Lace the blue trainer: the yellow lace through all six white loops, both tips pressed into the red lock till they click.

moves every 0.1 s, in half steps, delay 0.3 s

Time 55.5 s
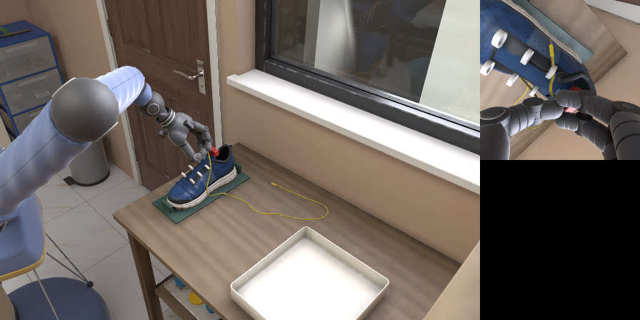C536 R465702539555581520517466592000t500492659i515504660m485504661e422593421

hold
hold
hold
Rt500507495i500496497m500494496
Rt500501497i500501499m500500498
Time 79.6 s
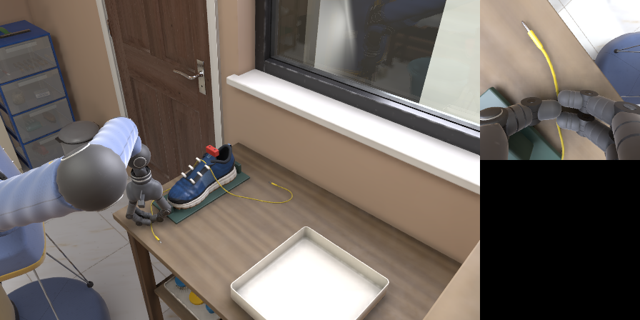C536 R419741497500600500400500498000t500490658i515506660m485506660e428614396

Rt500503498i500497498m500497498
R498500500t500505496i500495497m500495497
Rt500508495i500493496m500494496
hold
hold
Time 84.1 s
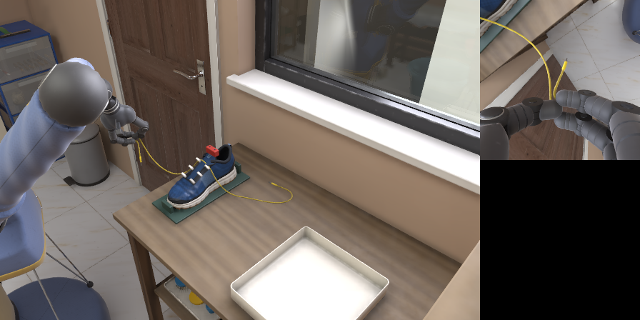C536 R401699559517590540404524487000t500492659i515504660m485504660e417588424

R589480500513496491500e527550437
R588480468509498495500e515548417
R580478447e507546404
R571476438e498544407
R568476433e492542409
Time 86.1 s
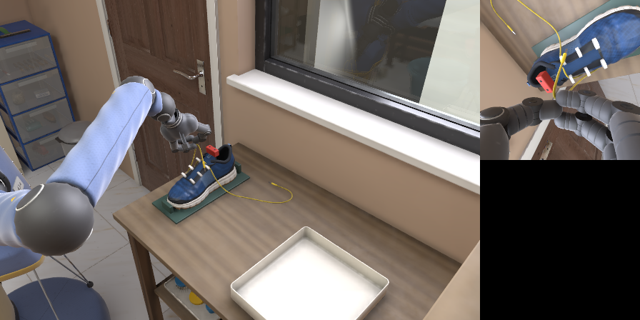C536 R457687530522581555407534487000t500492659i515504660m485504660e417618375

hold
hold
hold
hold
hold
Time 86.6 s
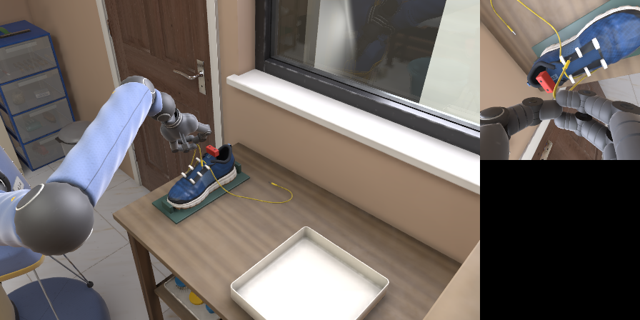C536 R457687530522581555407534487000t500492659i515504660m485504660e417618375

hold
hold
hold
R494500497
R492502495
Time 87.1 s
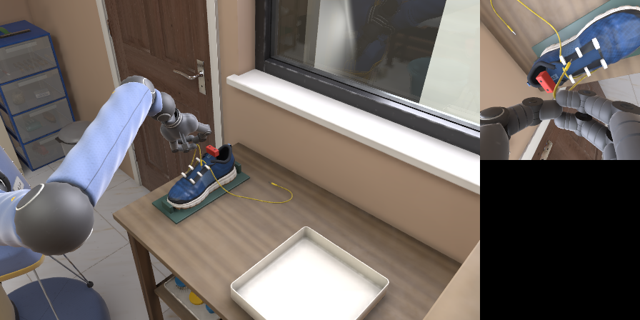C536 R457687530522581555407534487000t500492659i515504660m485504660e417618375

R494504495
R494504495
R492504495
R492504495
R492504495
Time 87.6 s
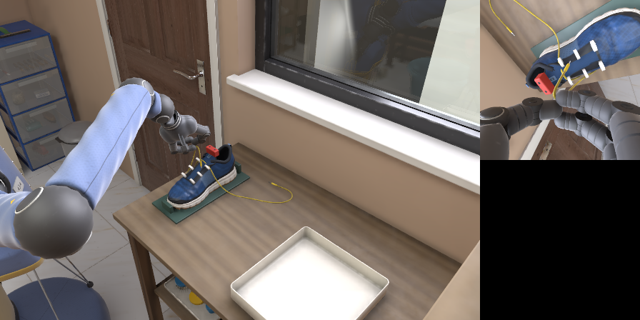C536 R456688529522581555407534487000t500492659i515504660m485504660e417619374

R492504497
R494504497
R494504499
R494506499
R496508500
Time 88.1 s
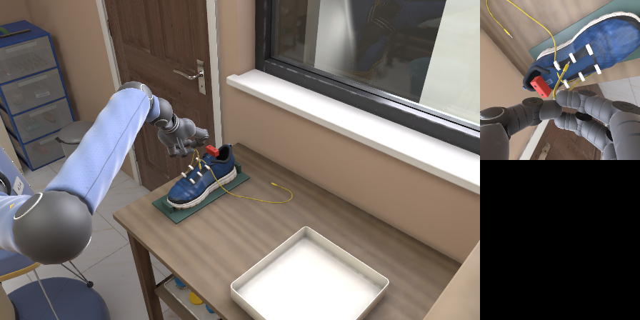C536 R455690527522581555407534487000t500492659i515504660m485504660e417621372

R498508500
R498508502
R499506506
R501506508
R503506508
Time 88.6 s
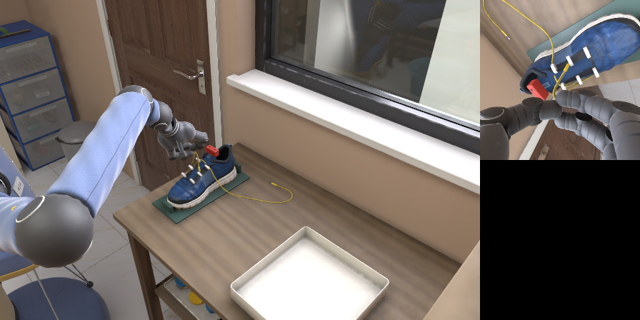C536 R455692527522581555407534487000t500492659i515504660m485504660e417622372

R501506508
R501506510
R499506510
R497506508
R495508506e500502498
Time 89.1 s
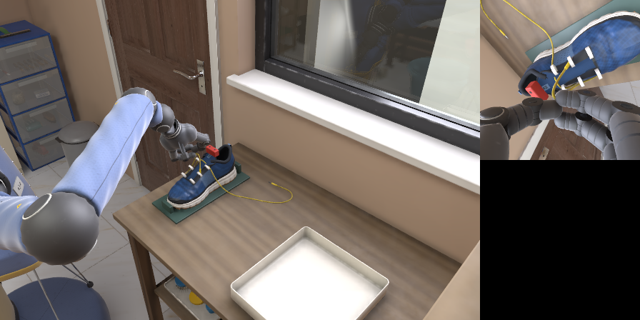C536 R456695529522581555407534487000t500492659i515504660m485504660e419622374

R493510505
R493510505
R494510503
R494510501
R492510499
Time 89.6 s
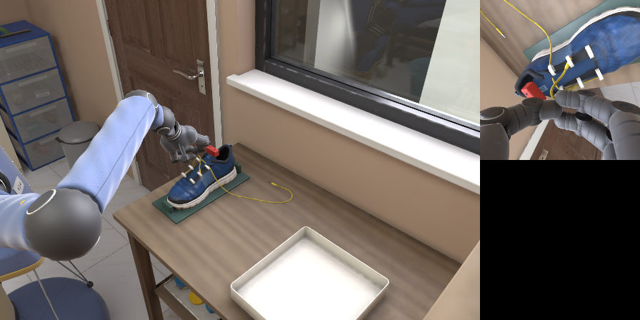C536 R455698530522581555407534487000t500492659i515503660m485504660e420622375

R494510499
R496510500
R496510500
R492508497
R491506495
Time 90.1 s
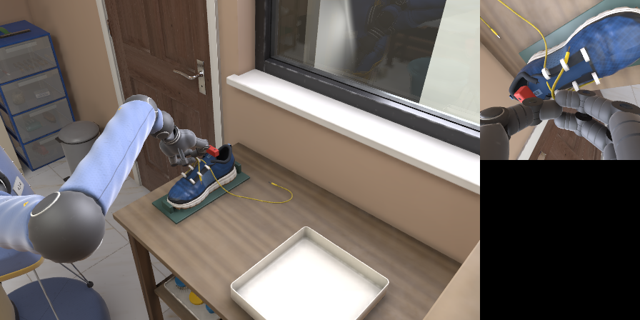C536 R454701530522581555407534487000t500492659i515503660m485504660e421623375

R489504495
R489504495
R492506497
R496508498
R498510500
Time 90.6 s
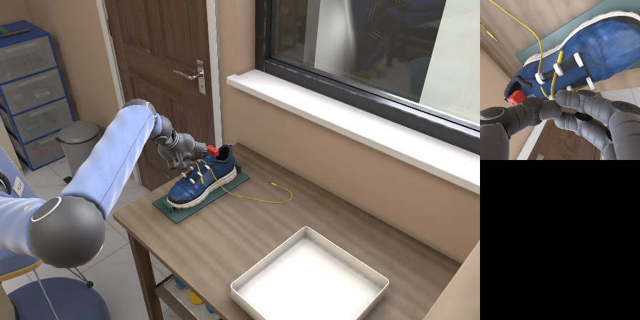C536 R453704529522581555407534487000t500492659i515503660m485504660e421625374

R498510502
R499508506
R501506510e504500504
R503506512
R503506512
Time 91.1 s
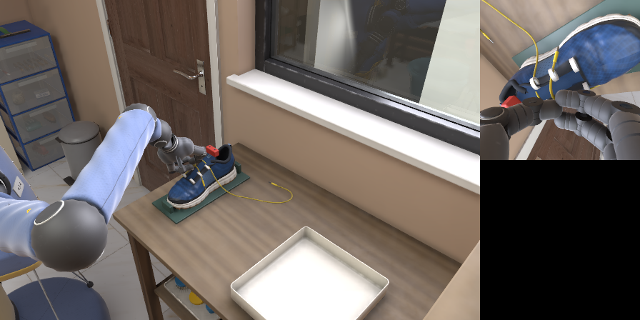C536 R452707529522581555407534487000t500492659i515503660m485504660e422627374

R503508508
R503508508
R501504506
R498500502
hold
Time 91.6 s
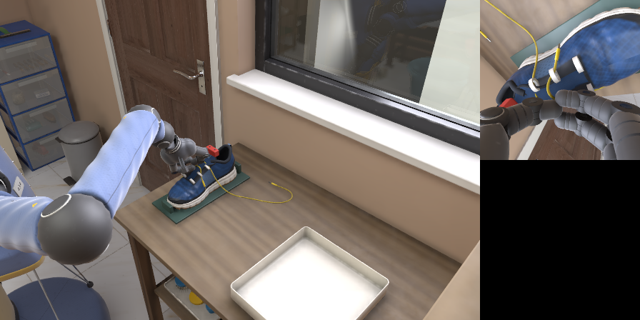C536 R454710531522581555407534487000t500492659i515503660m485504660e423626376

hold
hold
hold
hold
hold
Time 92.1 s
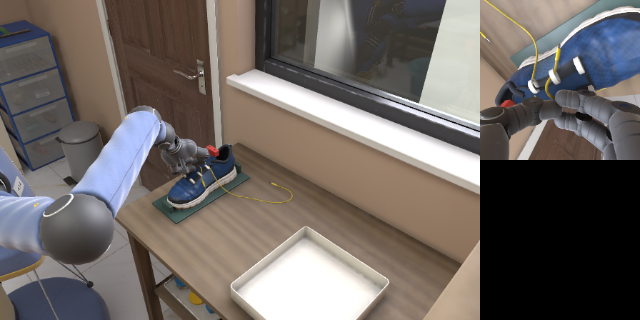C536 R454710532522581555407534487000t500492659i515503660m485504660e424626377

hold
hold
hold
hold
hold
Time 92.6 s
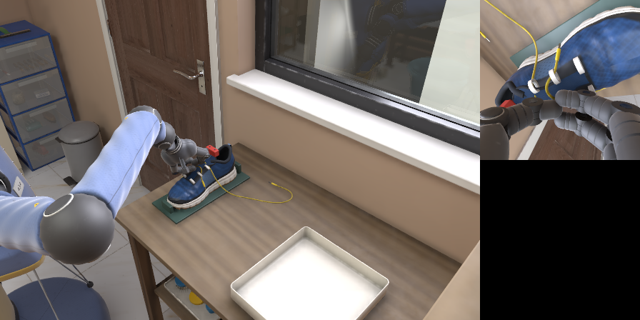C536 R454710532522581555407534487000t500492659i515503660m485504660e424626377

hold
Rt500505496i500497497m500496497
Rt500499498i500504499m500504499
Rt500492499i500511500m500511500
Rt500490500i500513501m500512500
Rt500491501i500511501m500511501
Ri500506501m500505501
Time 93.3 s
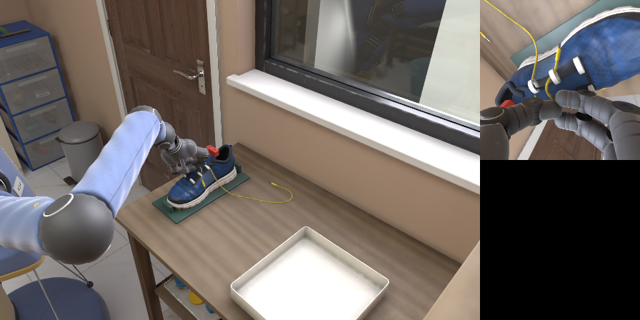C536 R454710532522581555407534487000t500492658i515504659m485504660e424626377

hold
hold
hold
hold
hold
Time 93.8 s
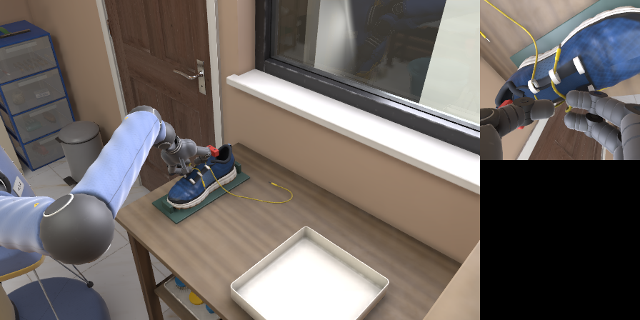C536 R454710532522581555407534487013t500481658i515517660m485517660e424626377

R498486502t500498501i500502500m500502500
R498474502
R498468502t500499500
R498472500500498502500
R507488489502482514500e495524475
R521504478505468529500
R525512473508460535500
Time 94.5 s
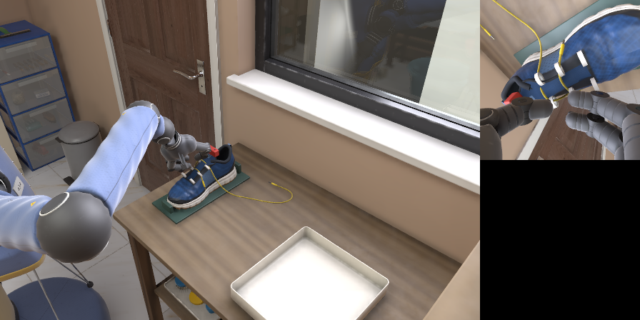C536 R454705532522581555407534487017t500480659i515519660m485519661e423625377

R525512475510460535500
R523514476514460536500
R523518476518460536500
R523526478522462535500e530544516
R522530482524466535500
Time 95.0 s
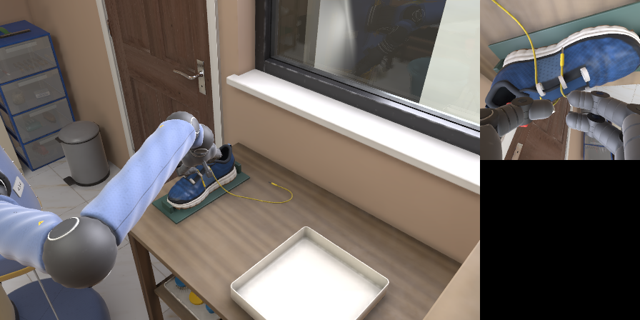C536 R459707526482578560409510459017t500480659i515519660m485519661e425635372

R520534484526468533500
R520538484528470533500
R516534486525476527500
R509524491518484520500
R500510496511492511500
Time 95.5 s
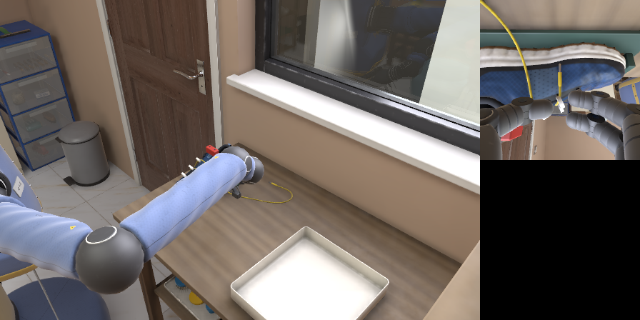C536 R464715520439551561427496432017t500480658i515519660m485519661e433647377

hold
hold
hold
hold
hold
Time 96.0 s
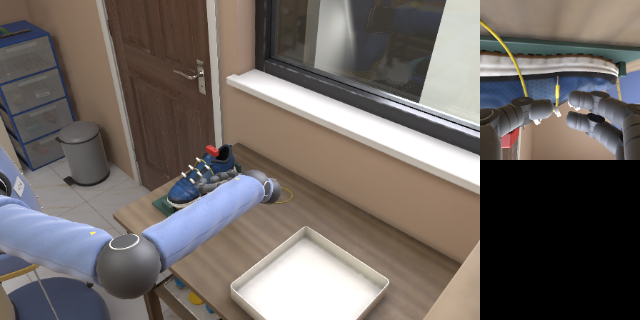C536 R466719518428535559435495424017t500480659i515519660m485519661e439657382

hold
hold
hold
hold
hold
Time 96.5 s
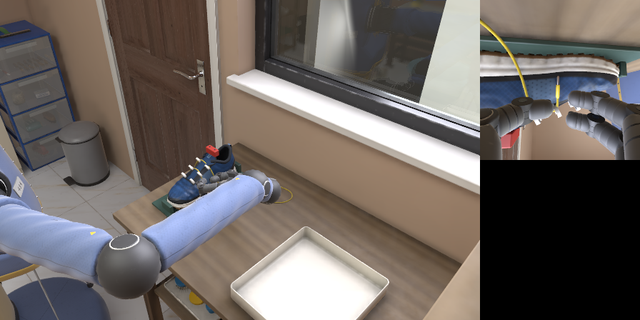C536 R466719518428535560435495424017t500480659i515519660m485519661e439657382

hold
hold
hold
hold
R496500504t500501500i500499500m500499500
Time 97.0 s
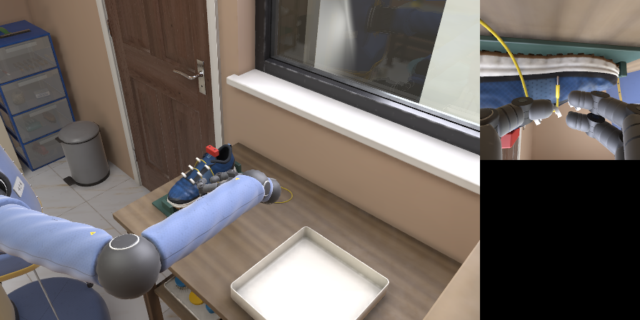C536 R466719518428535560435495424017t500480659i515519660m485519661e439657382

R489510513504498500500
R480518520508496503500
R484514514i500499500
hold
hold
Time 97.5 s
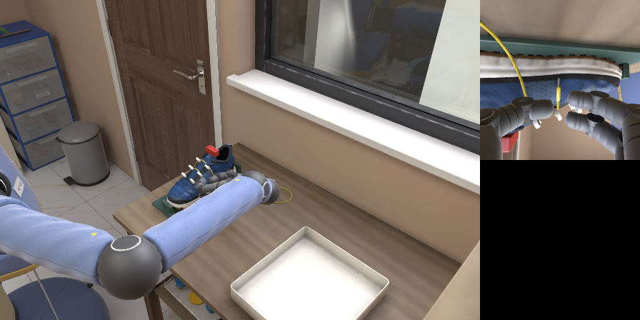C536 R465721520427534559436497423015t500481658i515519660m485518661e440658382

hold
hold
R496500504
R494500503
R494500503
R493498505
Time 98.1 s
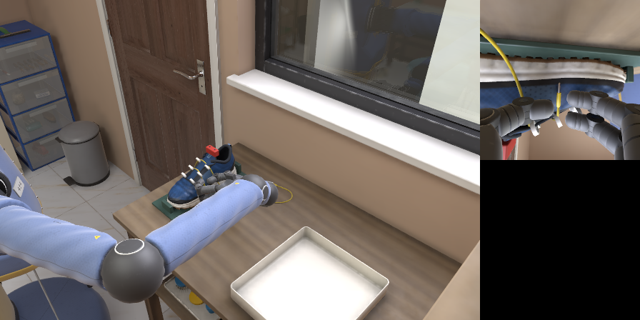C536 R463722521426532559437497423015t500481659i515518660m485518660e440661382

R491500505
R491500505
R494498503
R498498500
R498496502
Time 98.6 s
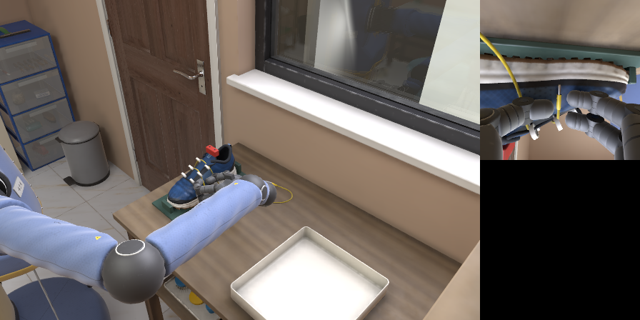C536 R462723522426532559437497423015t500481659i515518660m485518660e440662383

R498496502
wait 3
Rt500503500i500497500m500496499
R496498504t500505500i500495500m500494499
Ri500495500m500495500
Rt500504500i500495500m500495500
Rt500503500i500496500m500495500
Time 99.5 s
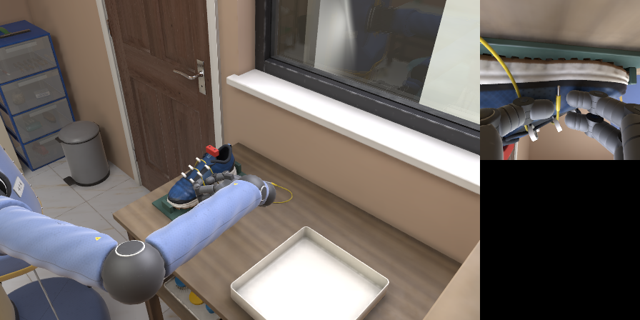C536 R462723522426532559437497423012t500482658i515516660m485516660e440662382

R496498504502500498500t500503500i500496500m500495500
Rt500504500i500496500m500495500
R496498502500500500500t500504500i500496501m500495500
Rt500499500i500501501m500495500
Rt500501499i500499500m500498499
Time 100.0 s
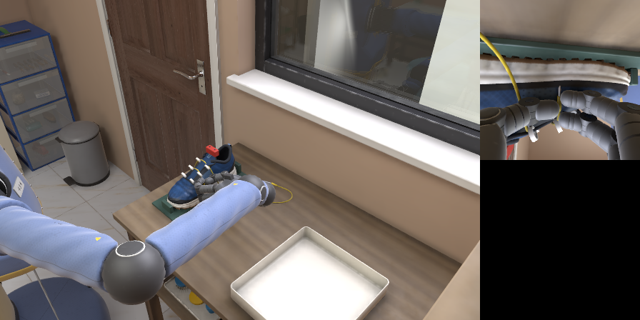C536 R462723523426532560437498423000t500488658i515509659m485509660e440662382

Rt500505497i500496498m500496497
R496498502502500498500t500508496i500494497m500494496
R494496501509500489500t500512493i500491495m500491494
R492494499518500480500t500513492i500490494m500490494
R490492497523500476500
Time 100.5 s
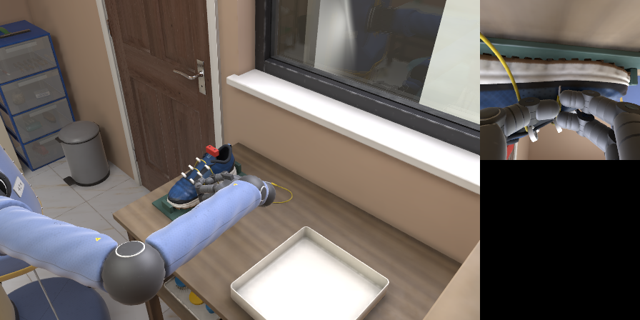C536 R462723522426532560437498423000t500488659i515509660m485506660e440662382

R490492497523500476500
R490492497521500476500
R488492497521500478500
R487490494516500484500
R487492492511500489500
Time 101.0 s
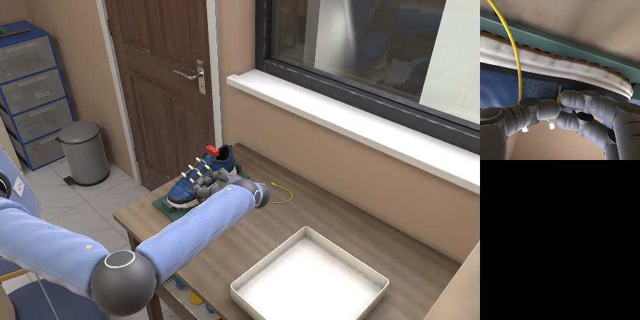C536 R461722522432534565439523425000t500489659i515509660m485506660e437662376

R487496489
R489502487
R491504489
R493504489
R495504491500500498500
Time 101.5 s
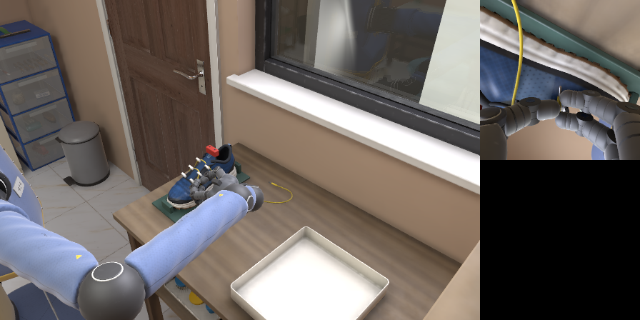C536 R459721519436534569442538428000t500489659i515509660m485504660e433663370

hold
hold
R498496502
R498496500496500498500
R497490488485500486500e496466504
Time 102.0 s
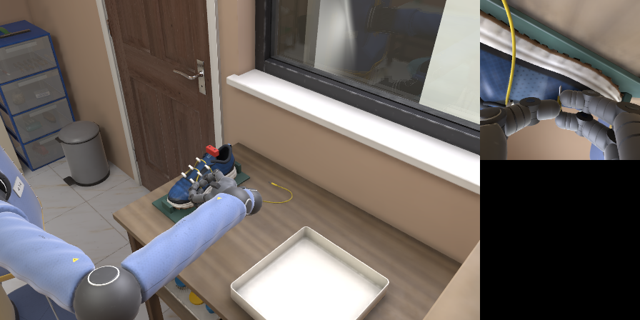C536 R458722517437534569442539428000t500489659i515509660m485505660e431663368

R497484475471502475500e489442505
R495480471461506467500e487438507
R493482471453514467500e486448500
R493482469449526470500e482450498
R495484473453540475500e477454491
